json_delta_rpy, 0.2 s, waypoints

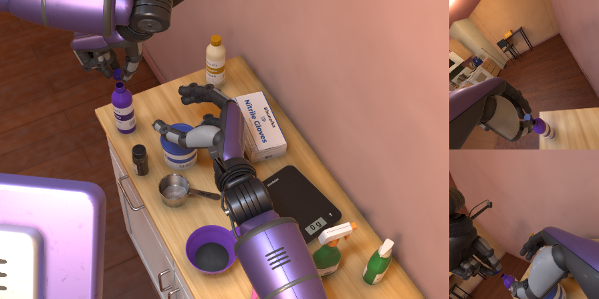R 698 474 225, -33 91 -25, 94 34 0, 84, tips 26 27 217, 41 137 220, 11 137 219, -17 70 116, -37 69 104. L 655 664 233, 0 0 -100, 34 -94 0, 18, tips 27 -59 217, 42 -105 219, 11 -103 218, -18 -75 98, -39 -73 89. Camera 183 -345 1388, 37 46 -81, 79 -61 2

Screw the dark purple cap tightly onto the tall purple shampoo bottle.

{"right": {"position": {"x": -0.6, "y": 0.0, "z": 0.4}, "thumb": {"thumb_x": 0.1, "thumb_y": -0.3, "thumb_z": 0.0}, "index": {"index_x": 0.5, "index_y": 0.0, "index_z": -0.6}, "middle": {"middle_x": 0.0, "middle_y": 0.2, "middle_z": 0.0}, "little": {"little_x": 0.4, "little_y": 0.0, "little_z": 0.1}}, "left": {"position": {"x": -1.3, "y": 0.0, "z": -6.1}, "rotation": {"roll": 0.0, "pitch": -0.1, "yaw": 0.0}, "grip": 0.02, "thumb": {"thumb_x": 0.8, "thumb_y": -9.2, "thumb_z": -2.2}, "index": {"index_x": -1.0, "index_y": 5.0, "index_z": -1.7}, "middle": {"middle_x": -0.1, "middle_y": 3.0, "middle_z": -1.3}, "ring": {"ring_x": -0.2, "ring_y": -0.4, "ring_z": -0.5}, "little": {"little_x": 0.7, "little_y": 0.0, "little_z": 0.0}}}
